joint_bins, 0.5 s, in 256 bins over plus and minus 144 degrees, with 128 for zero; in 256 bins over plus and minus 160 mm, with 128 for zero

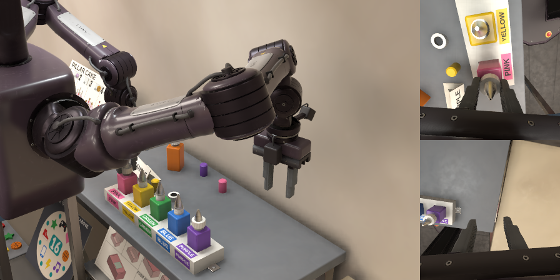R joints 133 56 -131 105 -81 21 119, 466 -322 247, 0 0 -100, 23 -97 0, 42. L joints 112 41 -127 123 -63 2 -118, 384 170 108, 0 0 -100, -97 25 0, 31. Torso joints 805. Base. Camera -328 -1072 920, 56 69 -46, 78 -63 0

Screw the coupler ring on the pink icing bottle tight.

128 128 128 128 128 128 128 98 128 128 128 128 128 128 124 58 128 128 128 128
